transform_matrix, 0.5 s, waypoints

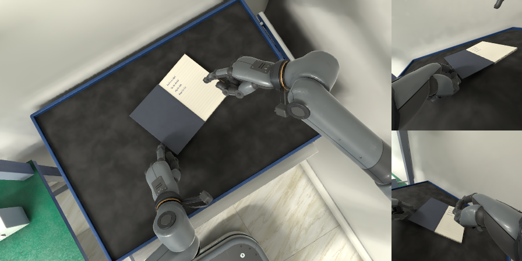R 655 -281 1099, -6 42 -91, 95 31 8, 0, tips 35 77 94, 29 110 121, 6 40 65, -13 38 60. L 588 -76 964, 12 -34 -93, -99 -15 -7, 0, tips 35 -78 94, 30 -110 121, 6 -40 65, -13 -38 59. Camera 508 -100 1926, 14 -8 -99, -52 -85 0
right matrix: -0.317 0.947 -0.056 0.655 0.854 0.310 0.418 -0.281 0.413 0.084 -0.907 1.099; gripper: 0.000; thumb: 0.035 0.077 0.094; index: 0.029 0.110 0.121; middle: 0.006 0.040 0.065; ring: -0.013 0.038 0.060
left matrix: 0.118 -0.986 0.121 0.588 -0.929 -0.152 -0.337 -0.076 0.350 -0.072 -0.934 0.964; gripper: 0.000; thumb: 0.035 -0.078 0.094; index: 0.030 -0.110 0.121; middle: 0.006 -0.040 0.065; ring: -0.013 -0.038 0.059

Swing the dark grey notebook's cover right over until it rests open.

right thumb: 0.036 0.077 0.095; index: 0.030 0.110 0.121; ring: -0.013 0.037 0.060
left matrix: 0.123 -0.987 0.106 0.571 -0.941 -0.150 -0.303 -0.055 0.315 -0.062 -0.947 0.987
